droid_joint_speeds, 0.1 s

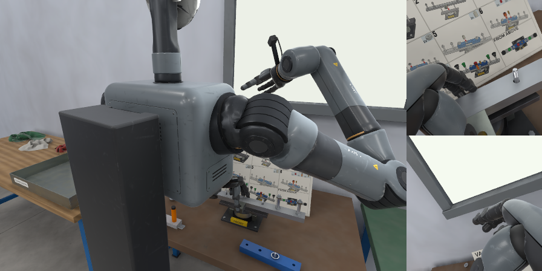R joints 32 51 4 132 -104 74 -97, 430 -39 567, 3 88 -48, 100 -5 -3, 96, tips 17 -13 122, 29 106 124, 6 107 125, -18 107 121. L joints 4 24 -64 113 -22 -70 87, 406 -30 96, 6 -28 -96, -99 -15 -2, 82, tips 17 2 124, 28 -96 125, 6 -96 125, -14 -43 56. Torso joints 826. Base. Camera -317 -371 648, 76 57 -31, 59 -81 -1

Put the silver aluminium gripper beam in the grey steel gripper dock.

[0.00, 0.00, 0.00, 0.00, 0.00, 0.00, 0.01, 0.00, 0.000, 0.000, 0.000, 0.000, 0.000, 0.000, 0.000, 0.000, 0.000, 0.000, 0.000, 0.000, 0.02, 0.03, -0.04, -0.07, -0.02, 0.07, 0.08, 0.30, 0.000, 0.000, 0.000, 0.000, 0.000, 0.000, 0.000, 0.000, 0.000, 0.000, 0.000, 0.000, 0.001, 0.000, 0.000, 0.00]
